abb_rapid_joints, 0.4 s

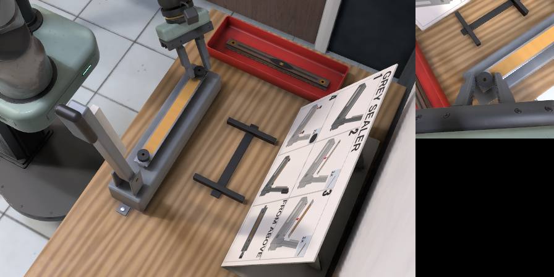R joints 33 13 70 123 -57 52 -78, 473 132 93, 48 -27 -83, -49 -87 0, 33. Torso joints 346. Camera 838 -514 1097, -23 43 -87, 88 47 0
MoveAbsJ [32.7,12.7,69.6,123.0,-57.4,52.2,-78.4], vmax, fine, tool0;
g_MoveTo 32.5;
Set_torso [346.3];

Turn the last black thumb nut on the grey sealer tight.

MoveAbsJ [33.2,12.7,69.7,123.0,-57.6,51.5,-79.3], vmax, fine, tool0;
